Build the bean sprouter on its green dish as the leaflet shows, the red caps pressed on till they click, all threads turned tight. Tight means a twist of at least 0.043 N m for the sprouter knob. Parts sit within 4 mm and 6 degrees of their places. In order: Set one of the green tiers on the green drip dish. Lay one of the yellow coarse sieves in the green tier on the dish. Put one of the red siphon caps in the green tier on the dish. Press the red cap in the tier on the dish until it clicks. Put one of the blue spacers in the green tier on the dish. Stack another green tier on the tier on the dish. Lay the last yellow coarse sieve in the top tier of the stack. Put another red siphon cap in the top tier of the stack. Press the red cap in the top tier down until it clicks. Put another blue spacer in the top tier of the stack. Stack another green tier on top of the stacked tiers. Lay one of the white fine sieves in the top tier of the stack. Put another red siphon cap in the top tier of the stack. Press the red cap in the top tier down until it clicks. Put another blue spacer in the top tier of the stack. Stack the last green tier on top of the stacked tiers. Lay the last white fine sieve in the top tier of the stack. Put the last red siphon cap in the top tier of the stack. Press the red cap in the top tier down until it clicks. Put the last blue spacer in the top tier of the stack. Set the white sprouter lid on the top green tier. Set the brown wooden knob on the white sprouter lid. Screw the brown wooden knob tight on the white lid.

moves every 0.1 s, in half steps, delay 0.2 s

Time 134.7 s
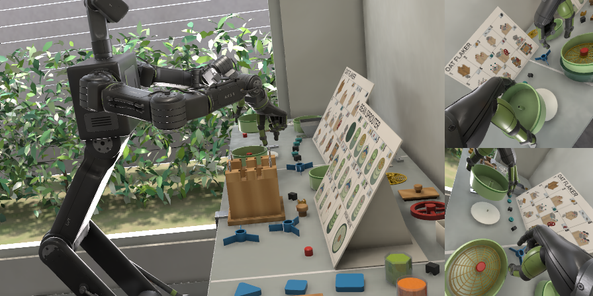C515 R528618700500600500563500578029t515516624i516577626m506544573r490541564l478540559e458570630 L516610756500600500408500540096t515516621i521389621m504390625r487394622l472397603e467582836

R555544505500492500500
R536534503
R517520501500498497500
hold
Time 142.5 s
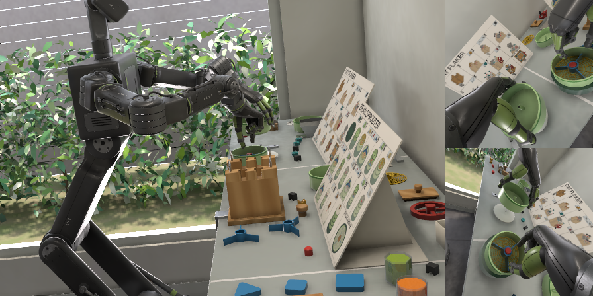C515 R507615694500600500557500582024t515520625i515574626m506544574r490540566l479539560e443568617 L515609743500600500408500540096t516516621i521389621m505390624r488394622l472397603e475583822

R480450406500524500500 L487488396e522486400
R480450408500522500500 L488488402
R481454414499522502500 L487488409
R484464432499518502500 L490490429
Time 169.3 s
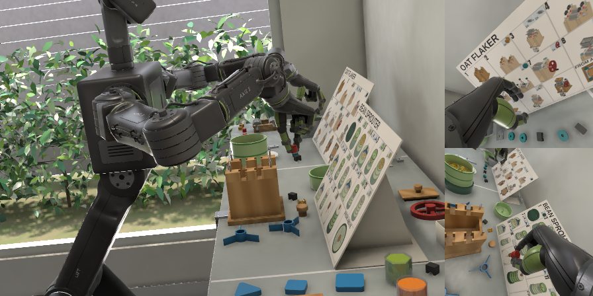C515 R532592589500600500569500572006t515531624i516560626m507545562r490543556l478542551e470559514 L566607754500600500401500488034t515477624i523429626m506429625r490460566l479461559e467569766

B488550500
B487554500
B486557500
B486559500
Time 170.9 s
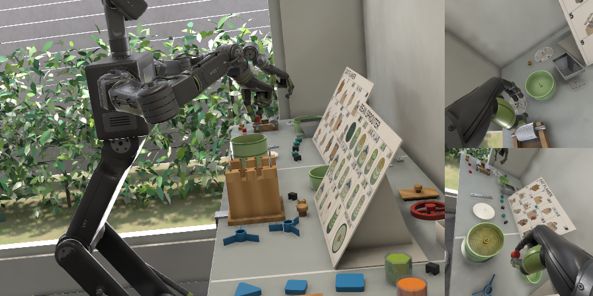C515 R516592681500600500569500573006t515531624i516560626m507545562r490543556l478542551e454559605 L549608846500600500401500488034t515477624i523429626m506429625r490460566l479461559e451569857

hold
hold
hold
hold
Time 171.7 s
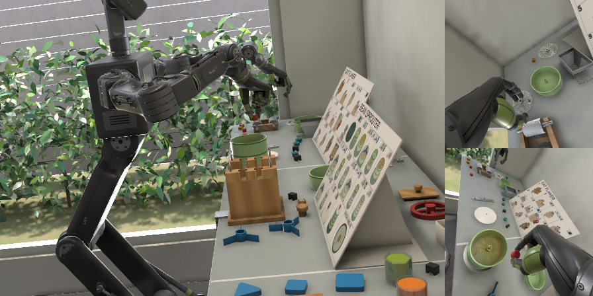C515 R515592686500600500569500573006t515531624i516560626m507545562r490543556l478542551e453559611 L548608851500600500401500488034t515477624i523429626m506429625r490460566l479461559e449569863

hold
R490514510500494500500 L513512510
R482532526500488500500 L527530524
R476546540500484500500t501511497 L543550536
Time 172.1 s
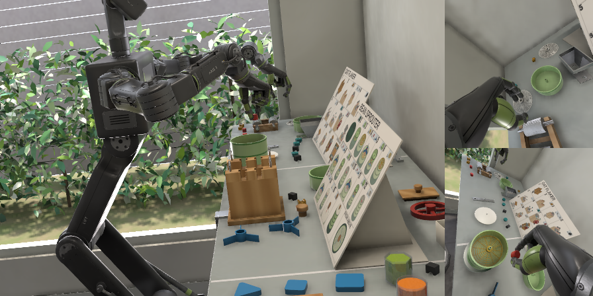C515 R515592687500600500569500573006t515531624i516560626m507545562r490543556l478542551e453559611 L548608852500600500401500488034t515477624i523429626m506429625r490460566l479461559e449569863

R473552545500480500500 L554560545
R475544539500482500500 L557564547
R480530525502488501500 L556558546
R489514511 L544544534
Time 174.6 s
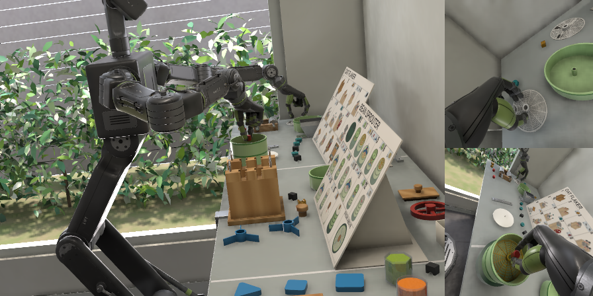C515 R509611699500600500555500584006t515531624i516560626m507545562r490543556l478542551e457568613 L567636868500600500401500488034t515477624i523429626m506429625r490460566l479461559e470581848

R500506497
L497502498
Li501500500
R498498499
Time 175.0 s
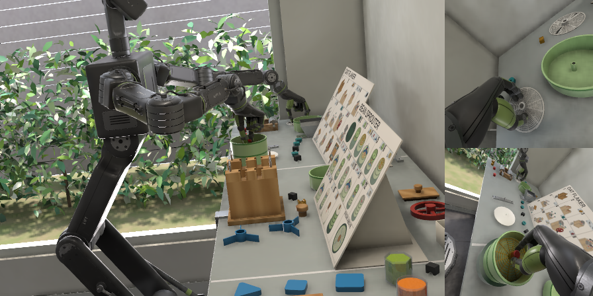C515 R509615699500600500555500584006t515531624i516560626m507545562r490543556l478542551e456569613 L567640868501600500401500488034t515477624i523429625m506429625r490460566l479461559e470582847

Rt501508498i502490497 Lt500495500i501505500m500505500
R498500499t500503499i500497499 Li500505500
R498504499t500499500i500501500 Li500505500m500505500
Rt500497500i500503500 Lt500495500i500505500m500505500
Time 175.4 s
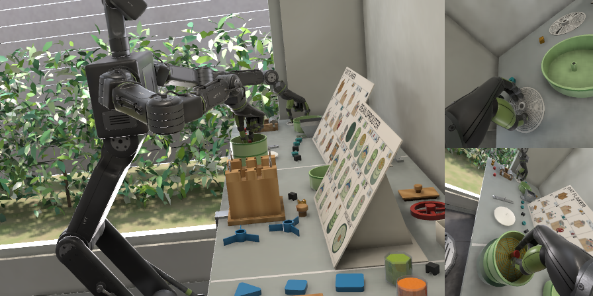C515 R508615699500600500555500584006t515531624i516560626m507545562r490543556l478542551e456569614 L567640868500600500401500488032t515477624i524430625m506430625r490460566l479461559e471582846

R498498499t500495500i500505500 Li500505500m500505500
R498488499t499492500i499510499m500499505r500498504l500499501 Lt500495500i500506500m500505500
R498476499t499497500i499507499m500499504r500499504l501498505 Lt500495500i499506500m500505500
R497474500i500503500m500499507r500498507l500499504 Lt500495500i500506500m500505500
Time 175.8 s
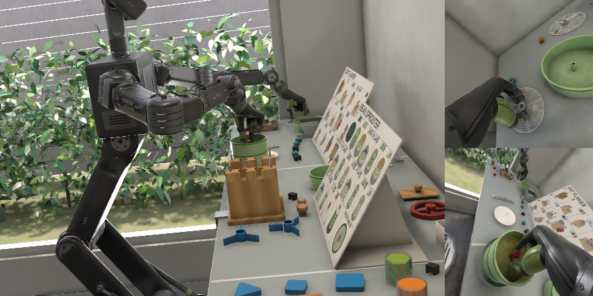C515 R508615699500600500555500584011t516527625i516563626m507545562r490543556l478542551e456569613 L567640868500600500401500488021t515472625i524436626m506437625r490460566l479461559e471582846

R497478500m500500506l500499503 Lt500499500i500506500m500505500
R497486500t500501500i500499500m500500503r500500503l500500502 L496504499t500497499i500502499m500501499
Rm500500502r500500502 Lt501492498i499502499m500502499r500500499
Rm499500502r500500502l500500502 Lt502486496i499503498m500503498r500500497l500500497
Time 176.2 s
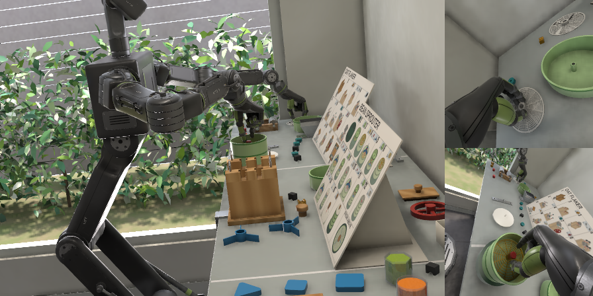C515 R508611699500600500555500584017t515524625i515570626m507544570r490540563l478540555e457568613 L567640868500600500401500488013t515470625i524442626m506442626r490460566l479461559e471582846

L496500499t502486496i499505498m500504498l501500497
Rm500500502r500500501l500500502 L496486499i499506498m500506497r500500497
Rm500500502r500500501 L496466499t501488497r500500497l501499498
Rl501500501 L495442491i498507498r500500497l500500498
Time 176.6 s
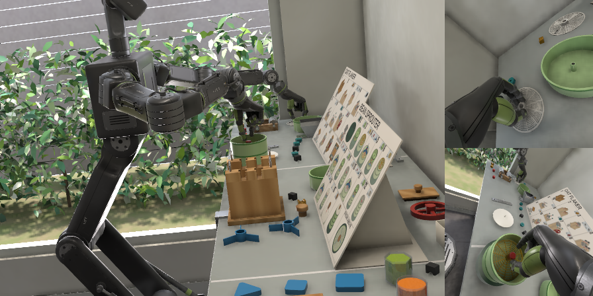C515 R508610699500600500555500584016t515525625i515569625m506544572r490541565l478540558e457567613 L567640868500600500401500488011t515468624i524442625m506442625r490460564l479461557e471582846

L490428477500502500500
L483422454500506500500r500500497l500500498e472470529
R498498499 L476424433500508500500
R498498499 L470430421500508500500
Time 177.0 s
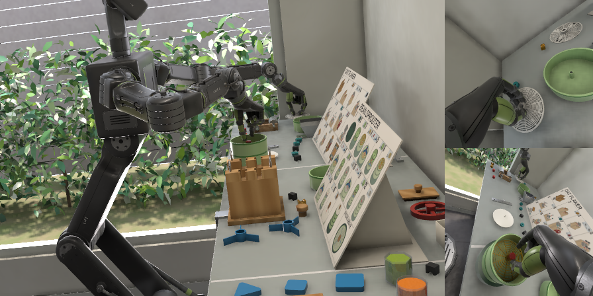C515 R509610699500600500555500584016t515525625i515569625m506543574r490541566l479540559e457567613 L567632867500600500401500488011t515467624i524442626m506442625r491460561l479461555e468579850

L469436413500508500500r499499498l500499498
L467448406500508500500
L465460399499508502500
L463472398499508502500r500499499l500499499
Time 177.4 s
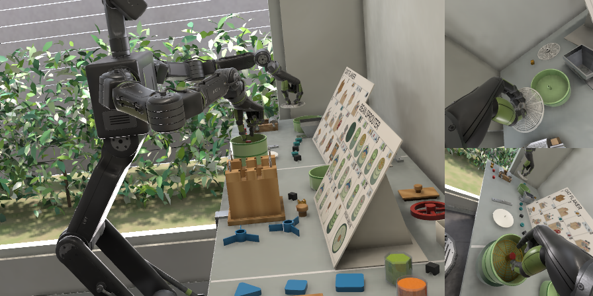C515 R508610699500600500555500584016t515525625i515569625m506543574r490541566l479540559e457567614 L562616852500600501400500494011t514467624i524442626m506442625r491460559l479460553e461574856

L463478395499508502500
L463482395499508502500
L463482395500508500500r500498499e513498493
L463482395500508500500
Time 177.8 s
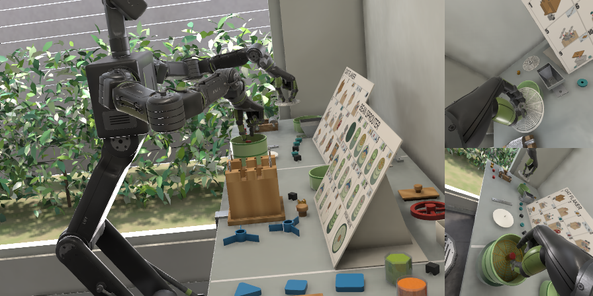C515 R509610699500600500555500584016t515525625i515569625m506543574r490541566l479540559e457567614 L553608828500600501400500500011t514467624i524442626m506442625r490459557l478459551e459573858

L461480396499508502500
L461482396499508502500
L464482396500508500500
L464482396500510500500
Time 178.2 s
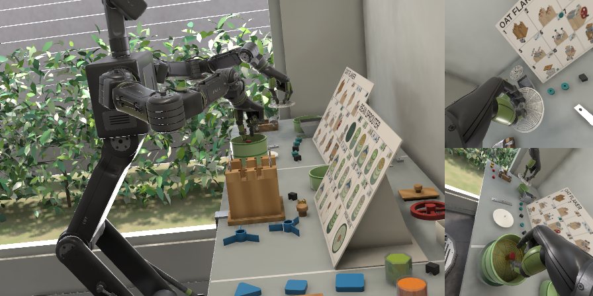C515 R509610699500600500555500584016t515525625i515569625m506543574r490541566l479540559e457567614 L546605807500600501400500506011t514467624i524442626m506442625r490457556l478459551e463573855

L463482398500508500500
L461482396500508500500e551498454
Re502492501 L461482396499508502500e554498443
L461482396499508502500e555502436
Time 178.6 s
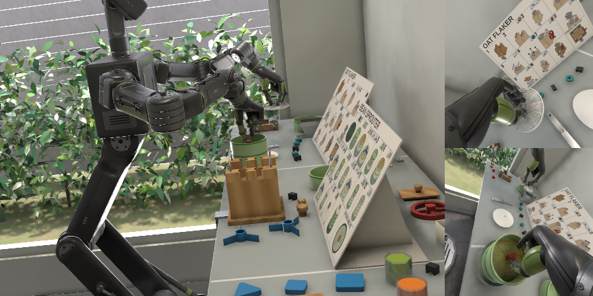C515 R509610699500600500555500584016t515525625i515569625m506543574r490541566l479540559e457567614 L537601782500600500401500512011t514467624i524442626m506442625r490457556l478459551e473575847

L463482398500508500500
L463482401500508500500
L465482405500508500500
L472486425500506500500t503488497
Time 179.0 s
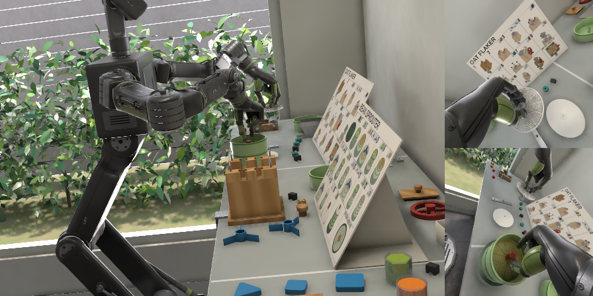C515 R508610699500600500555500584016t515525625i515569625m506543574r490541566l479540559e457567613 L530598759500600500402500518011t514467624i524442626m506442625r490457556l478459551e485575833

L480490451500504500500
L490494477
hold
hold
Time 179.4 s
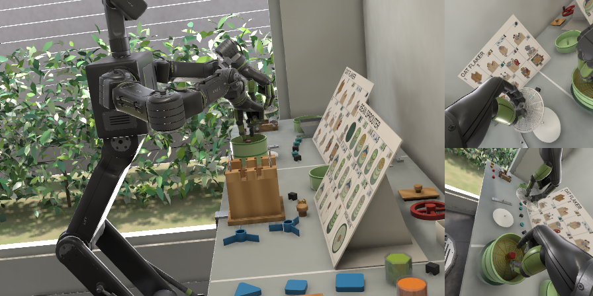C515 R509610698500600500555500584016t515525625i515569625m506543574r490541566l479540559e457566613 L524595742500600501403500523011t515467625i524442626m506442625r490457556l478459551e493574819

L498498503
hold
R498498503 L498498503
L496500505
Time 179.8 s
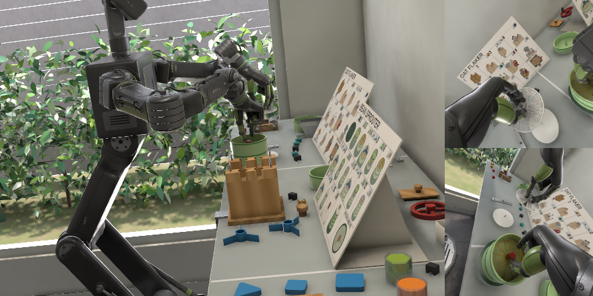C515 R508610698500600500555500584016t515525625i515569625m506543574r490541566l479540559e457566613 L524595741500600500403500523011t515467625i524442626m506442625r490457556l478459551e493574818

hold
R498498503
hold
hold
Rt500506500i500495500
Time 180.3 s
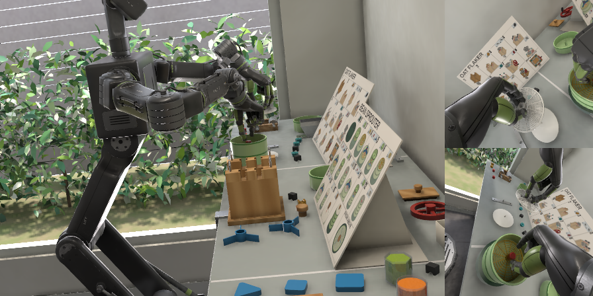C515 R508610699500600500555500584016t515525625i515569625m506543574r490541566l479540559e457567614 L523595741500600500403500523011t515467625i524442626m506442625r490457556l478459551e493575819

hold
Rt500506500i500495500
Rt500505500i500495500
Rt500505500i500495500
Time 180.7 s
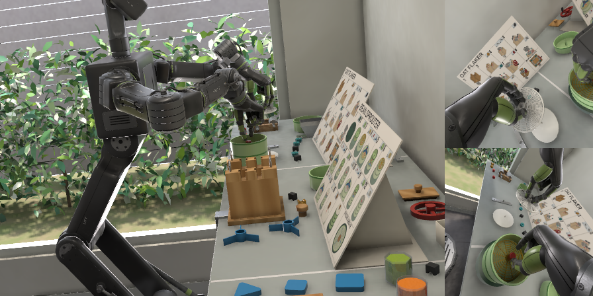C515 R508610699500600500555500584009t515530625i515565626m506544574r490541566l479540559e457567614 L523595741500600500403500523011t515467625i524442626m506442625r490457556l478459551e493575819

Rt500505500i501494500
Rt500505500i501494500
Rt500505500i501494500
Rt500505500i500494500
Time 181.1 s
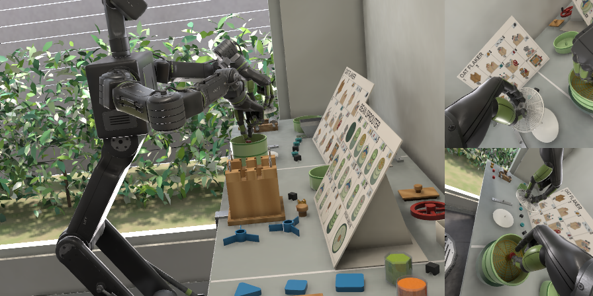C515 R508610699500600500555500584001t515536625i516559626m506544574r490541566l479540559e457567614 L523595741500600500403500523011t515467625i524442626m506442625r490457556l478459551e493575819

Rt500505500i500494500
R499500502t500505498i501494498m500500499r500500499
R498506503t500506498i501494498m500500497r500500497l500500498 Lt501488496m500505498
R496512502 L499498502
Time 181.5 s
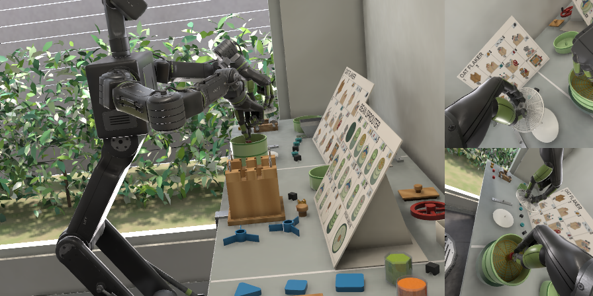C515 R508610699500600500555500584000t515540625i516553626m506544574r490541566l479540559e457567614 L523595741500600500403500523011t515467625i524442626m506442625r490457556l478459551e493575819

R496514502m500500497r500500497l500500497
R497514500m500500497r500500497
R499520502r500501498
R500526500l500500499
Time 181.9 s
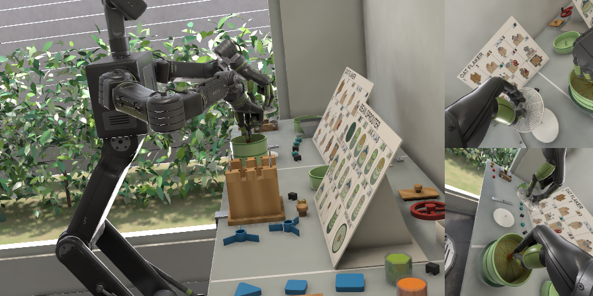C515 R508612699501600501555499584000t515541624i516552626m506544570r490540563l479540556e457567614 L523595741500600500403500523011t515467624i524442626m507442625r490457556l478459551e493575819

R500532500
R500536500
hold
hold
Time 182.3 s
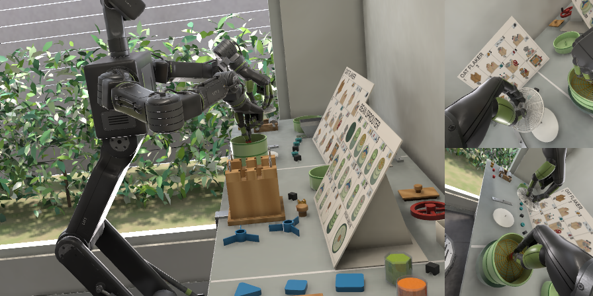C515 R508612699501600501555499584000t515541624i516552626m506544569r490541561l479540555e457568614 L523595741500600500403500523011t515467624i524442626m507442625r490457556l478459551e493575819

hold
R500516500t501503499i501496499
R498498499t501496500i500504500m500500502r500500502l500500502
R500492500t501487501i499511500m500500505l500500503
R497488500t500485500i498516500m500500505r499500503
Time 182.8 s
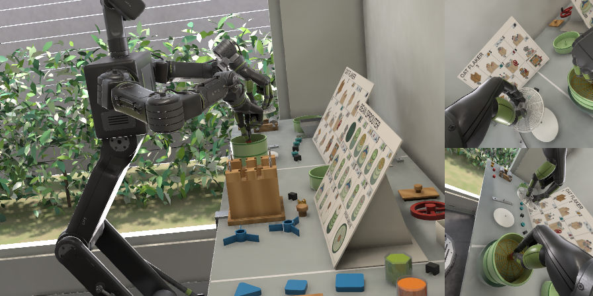C515 R508612699501600500555500584000t514542624i516553626m506544569r490541561l479540555e457568614 L523595741500600500403500523011t515467624i524442626m507442625r490457556l478459551e493575819

Ri499511500m500500502l500500502
Rm500500501r500500502
R497496500
R500500500r500499501
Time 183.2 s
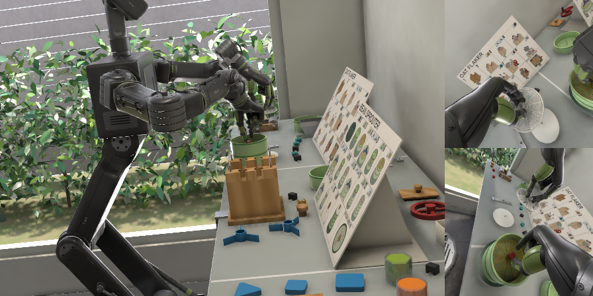C515 R509611699500600500555500584010t515529624i515565626m506544574r490541564l478540558e457567614 L524596742500600500403500523011t515467624i524442626m507442625r490457556l478459551e493575819

R499508502r500499501l501499501
R499518502
R499520502
R497518500
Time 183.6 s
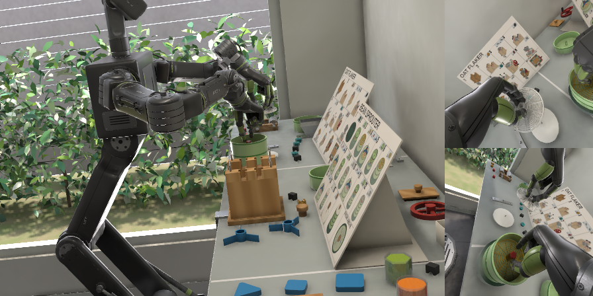C515 R508612699500600500555500584014t515526624i516567626m506544574r490541566l478539559e457568613 L524595741500600500403500523011t515467624i524442626m507442625r490457556l478459551e493574819

R496510502
hold
hold
Rt500504501i500494500 Lt503489497m499505498
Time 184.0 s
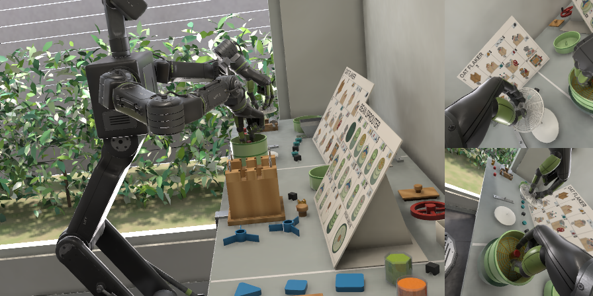C515 R508615699500600500555500584014t515526624i516567626m506544574r490540566l479539560e456569613 L523595741500600500403500523011t515467624i524442626m507442625r490457556l478459551e493575819

hold
Rt500505500i500494500
Rt500506500i501493500
Rt500504500i500498500 Lt502490497i499506498m500504499
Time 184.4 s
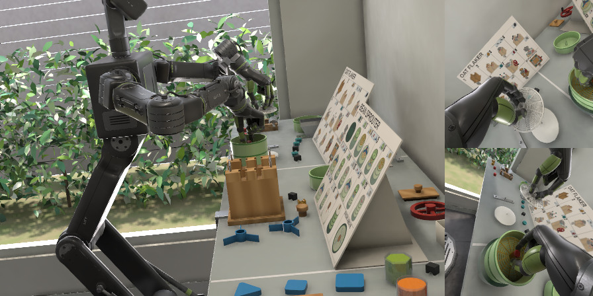C515 R508616699500600500555500584009t515529625i516563626m506544574r490540566l479539560e456569614 L523595741500600500403500523011t515467624i524442626m506442625r490457556l478459551e493575819

Rt500505499i500494498l500501499 Lt501492498i499505498m500503499
Rt501509497i501490496m500500497r500500497l500501498
Rt501512495i502487495l501500497
Rt501512496m500500497r500500497l501500497
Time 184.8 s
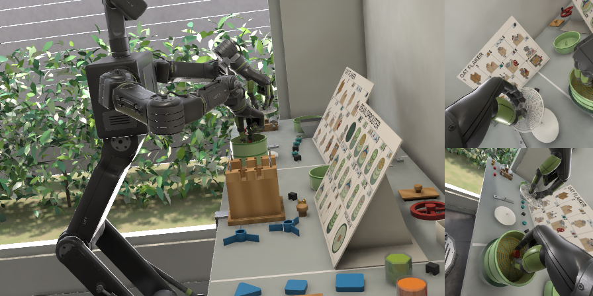C515 R508615699500600500555500584006t515531625i515561626m506544574r490540566l479539560e456569614 L523595741500600500403500523011t515467624i524442626m506442625r490457556l478459551e493575819

R497494500i502489496m500500497r500500497
R497492500m500500497r500500497l500500498
R496492502m500500497r500500497l500500498
hold
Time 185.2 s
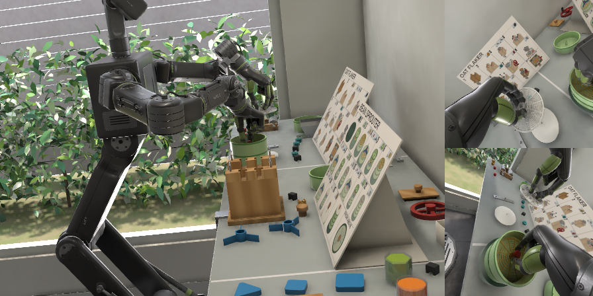C515 R508615699500600500555500584005t515531624i516559625m506544571r490540562l479539556e456569613 L524595741500600500403500523011t515468624i524442625m506442625r490457556l478459551e493575819

Rm500500497r500501497l500501498
hold
Rt501509498i501492498
R499500502t500503499i500497499m500500501r500499501l500499500
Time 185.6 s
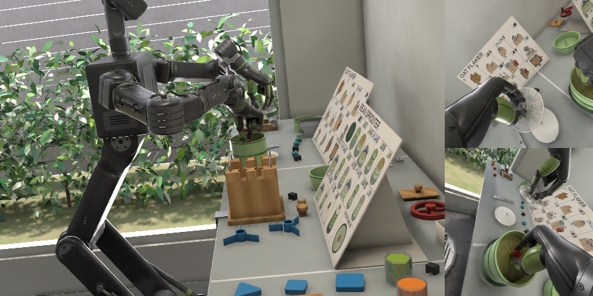C515 R508615699500600500555500584006t515531624i516559625m506544568r490540560l479539554e456569613 L523595741500600500403500523011t515468624i524442625m506442625r490457556l478459551e493575819

R499504502t500499500i500501500m500500502l500499501
Rt500497500i500503500
R497496500t500495500i500505500
R497476498500502500500t500485500i500517500m500500502r500500502l500500503
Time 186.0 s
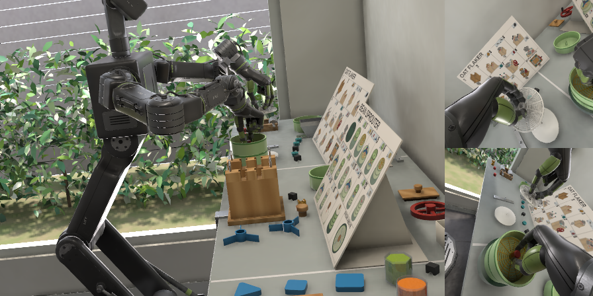C515 R508615699500600500555500584007t515530624i516560626m506544567r491540559l478539553e456569613 L523595741500600500403500523011t515468624i524442625m506442625r490457556l478459551e493575819

R498456493500504500500t500488500i499515500m500499504l501500504
R498446470500512500500r500501504
R501448443499520502500t500498500m500500504r500501504l500500502e463468476
R503472421499528502500l500500502
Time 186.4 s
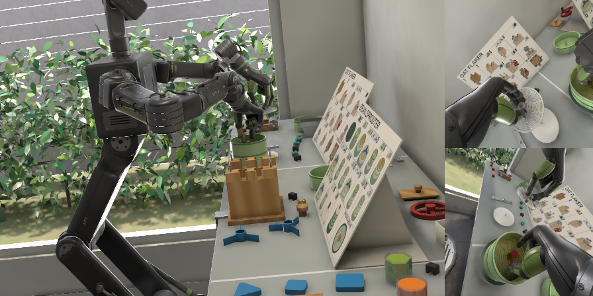C515 R508611698500600500556500583026t515518625i515575626m506544570r491540561l478539556e456567613 L523595741500600500403500523011t515468624i524442625m506442625r490457556l478459551e493575819

R502500413500532500500r499500502
R502522416500534500500m500500501r499500502
R503536424500536500500
R504554437498536499500r500500501
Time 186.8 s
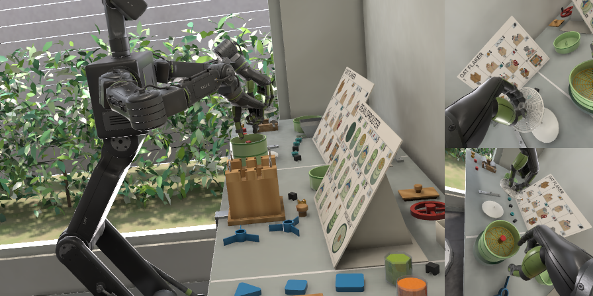C515 R509605682500600500571500570030t515516625i515578626m506544574r490541565l479539559e444563606 L523595741500600500403500523011t515468624i524442625m506442625r490457556l478459551e493575819

R503566447498534499500
R502572456500532500500
R501572460500530500500
R499558472498524499500
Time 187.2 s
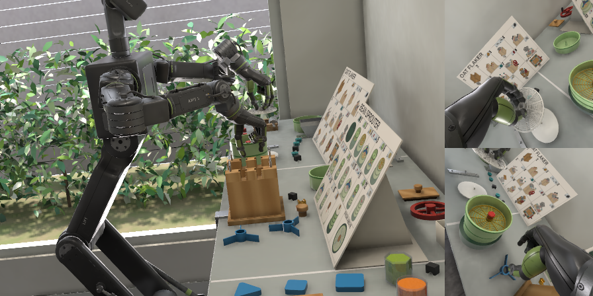C515 R510617667500600500587500549030t515516625i515578626m506544574r490540566l479539559e433564603 L523595741500600500403500523011t515468624i524442625m506442625r490457556l478459551e493575819

R499538482498516499500
R499518492500508500500
hold
hold
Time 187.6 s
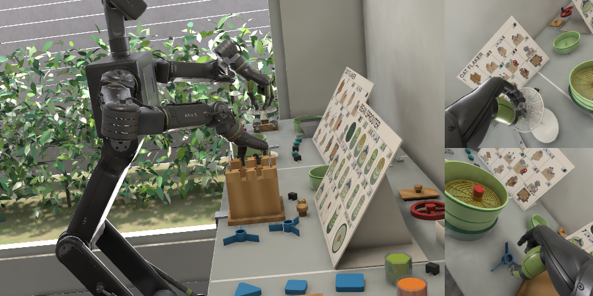C515 R510630660500600500595500532030t515516625i515578626m506544574r490540566l479539559e430567603 L523595741500600500403500523011t515468624i524442625m506442625r490457556l478459551e493575819

Lt500492498
hold
hold
hold
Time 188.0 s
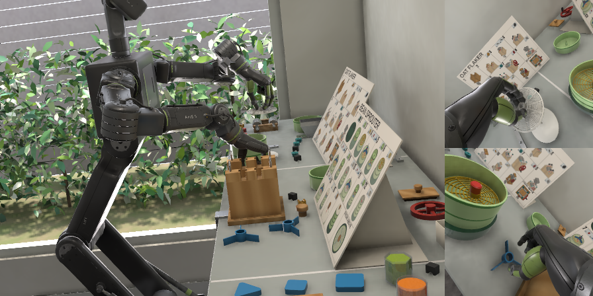C515 R510631659500600501595500531030t515516625i515578626m506544574r490540566l479539559e430567603 L523595741500600500403500523011t515468624i524442625m506442625r490457556l478459551e493575819

R498496503
hold
hold
Lt502491497m500504498
hold
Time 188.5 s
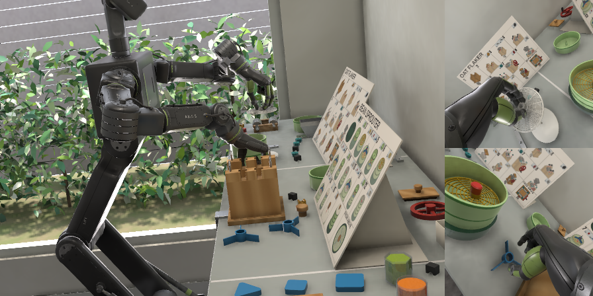C515 R510630659500600501595500532030t515516625i515578626m506544574r490540566l479539559e430567603 L523595741500600500403500523011t514468624i524442625m506442625r490457556l478459551e493575819

R499508502 Lt502490497i499505498
R497528500498498499500
R497542500 Li499506498
R499546502
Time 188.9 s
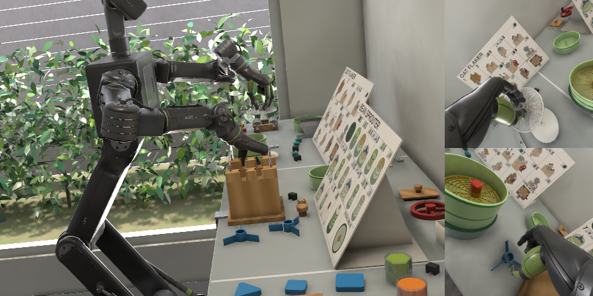C515 R510632659500600501595500532030t515516625i515578626m506544574r490540566l479539559e430567603 L523595741500600500403500523011t514468624i524442625m506442625r490457556l478459551e493575819

R499540502 Lm500504498
R498528503
R499514502500500500500
hold
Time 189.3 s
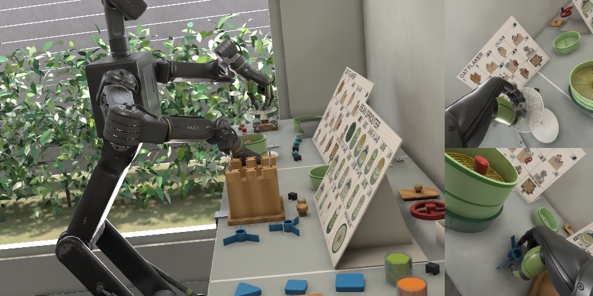C515 R510642659500600500595500532030t515516625i515578626m506544574r490540566l479539559e431570603 L524595741500600500403500523011t514468624i524442625m506442625r490457556l478459551e493575819

Rt500501500
hold
Rt500502500 L499498502
R496498502t500506500i500495500 L496486505
R494490501 L494464511
